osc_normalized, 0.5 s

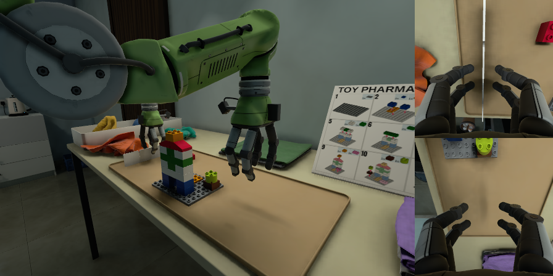R 454 -210 865, 0 0 -100, 100 8 0, 55, tips 18 -35 147, 18 35 147, -18 35 146, -18 -35 147. L 458 265 807, 0 0 -100, 8 -100 0, 37, tips 18 27 146, 18 -26 147, -18 -25 147, -18 25 147. Base. Camera 118 -455 1031, 63 74 -24, 75 -66 -3

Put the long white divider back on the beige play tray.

[0.000, 0.000, 0.000, 0.000, 0.000, 0.000, 0.14, 0.000, 0.000, 0.000, 0.000, 0.000, 0.000, 0.000, 0.000, 0.000, 0.000, 0.000, 0.000, 0.001, -0.002, 0.273, 0.000, 0.000, 0.000, 0.15, 0.000, 0.010, 0.000, 0.000, -0.013, 0.000, 0.000, -0.011, 0.000, 0.000, 0.018, 0.000, 0.000, 0.000, 0.000]
